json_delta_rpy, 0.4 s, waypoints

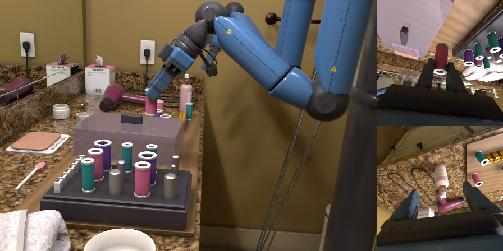R 355 -440 196, 39 -4 -92, 10 99 0, 94. L 482 161 205, 58 12 -81, -21 98 -1, 29. Base. Camera 356 1045 399, 4 -96 -29, -100 -6 6

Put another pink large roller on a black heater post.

{"right": {"position": {"x": 0.0, "y": -0.1, "z": 0.0}}, "left": {"position": {"x": -65.2, "y": 125.2, "z": -4.0}, "rotation": {"roll": 0.1, "pitch": 0.3, "yaw": 13.6}, "grip": 0.22}, "base": {"forward": 0.0, "left": 0.1, "turn_left": 0.0}}
